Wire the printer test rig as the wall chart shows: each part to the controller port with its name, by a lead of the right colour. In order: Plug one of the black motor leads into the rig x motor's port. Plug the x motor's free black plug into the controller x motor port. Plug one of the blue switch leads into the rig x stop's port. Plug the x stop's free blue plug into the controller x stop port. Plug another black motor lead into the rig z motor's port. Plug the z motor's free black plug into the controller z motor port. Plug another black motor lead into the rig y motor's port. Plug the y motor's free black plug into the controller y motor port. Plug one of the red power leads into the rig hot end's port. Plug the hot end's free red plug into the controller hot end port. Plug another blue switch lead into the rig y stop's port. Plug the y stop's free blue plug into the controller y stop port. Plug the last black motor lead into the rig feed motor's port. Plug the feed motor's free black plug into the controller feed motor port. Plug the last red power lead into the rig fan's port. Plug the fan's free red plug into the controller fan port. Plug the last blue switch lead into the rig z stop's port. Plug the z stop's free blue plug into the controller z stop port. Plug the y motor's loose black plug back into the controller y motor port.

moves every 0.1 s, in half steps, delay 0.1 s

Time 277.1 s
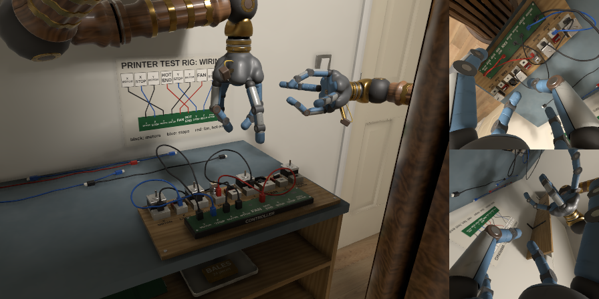C521 R555544493401500486500400500023t500479679i646500657m500522679r357500660e684532417 L506554454500600499411500455025t500522679i607500679m500477679r410500679e422494393

L453482559
L473490532
L490496508
hold
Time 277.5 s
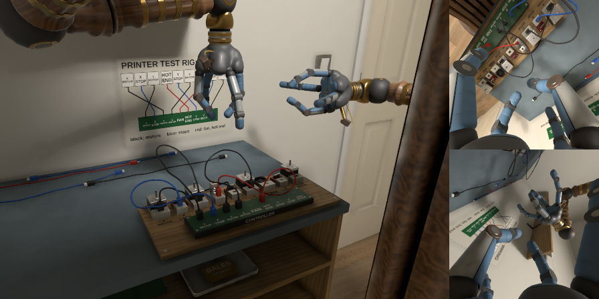C521 R555544493401500486500400500023t500479679i646500657m500522679r357500660e684532417 L499551463500600499411500455025t500522679i607500679m500477679r410500679e421492394

L500500496
hold
hold
L480506498500486500500t500498500i515500494m500502500r489500499
L456516495500470500500t500499499i539500478m500501499r444500479
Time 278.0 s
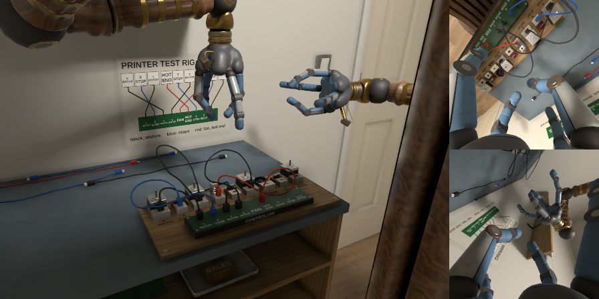C521 R555544493401500486500400500023t500479679i646500657m500522679r357500660e684532417 L499552463500600500411500454025t500522679i608500679m500477679r410500679e420492393

L426526495500450500500t500491495i533500482m500513493r449500481e473522453
L402536494500432500500t500497500i523500484m500503500r462500480e469528441
L392542494502424500500t500495498i505500495m500508496r491500493e471538433
L392546492502422500500t500486491i499500501m500521486r499500499e477542434
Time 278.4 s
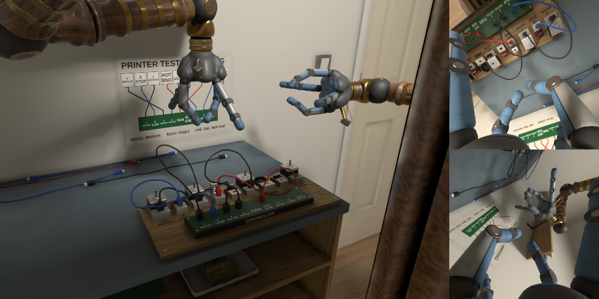C521 R555544493401500486500400500023t500479679i646500657m500522679r357500660e684532417 L484557463500600500433500426011t500516676i643500660m500485676r359500662e415497384

L398556490500422500500t500501501i502500498m500498502r497500497e485544438
L404566488500424502500t500498499i503500497m500503499r499500499e493548440
L410570492500434502500t500495498i497500502m500506497r507500505e501546450
L412568500500448502500t500504503i504500496m500493504r498500498e505536464
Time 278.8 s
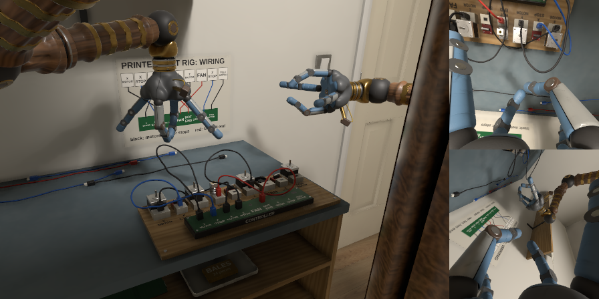C521 R555544493401500487500400500023t500479679i646500657m500522679r357500660e684532417 L458572461500600500494500400002t500512675i641500662m500490674r356500659e412509366

L412558522502466502500t500499500i505500496m500502499r500501500e506518490
L409548544502478502500t500507504i509500492m500490506r494500495e508502516
L409538558502470502500i505500496e513496536
L409532566502456502500t500505503i505500496e521494548
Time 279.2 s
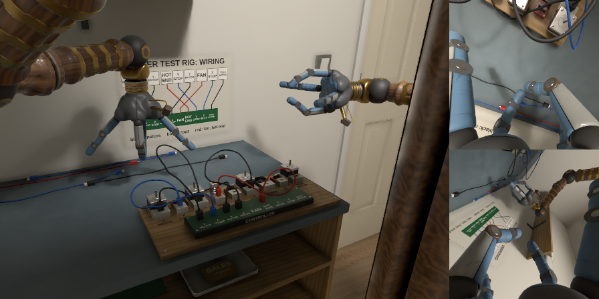C521 R555544493401500486500400500023t500479679i646500657m500522679r357500660e684532417 L441584466500600499518499402003t500513676i642500662m500490674r356500659e413512366

L413530568502450502500e527492557
L417526562502448502500e529490561
L435520547502458502500e527490551
L459512531504470504500
